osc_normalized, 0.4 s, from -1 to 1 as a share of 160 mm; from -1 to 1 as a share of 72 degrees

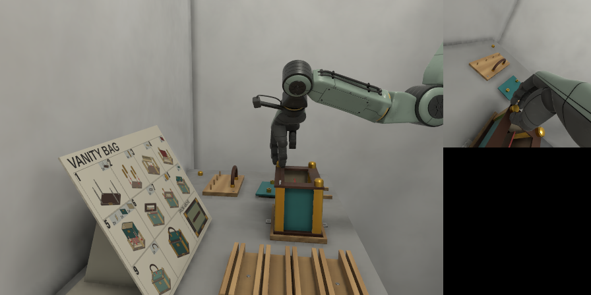R 608 131 155, 0 1 -100, 35 -94 -1, 16, tips 17 38 148, 31 72 149, 8 73 149, -14 51 67. Base. Camera 389 1086 373, 38 -91 -18, -92 -39 -1

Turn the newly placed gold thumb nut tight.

[0.003, -0.001, -0.004, 0.000, 0.000, 0.488, 0.58, 0.000, -0.021, 0.000, 0.001, 0.021, 0.001, 0.000, 0.031, 0.001, 0.000, 0.000, 0.000, 0.000, 0.000, 0.000]
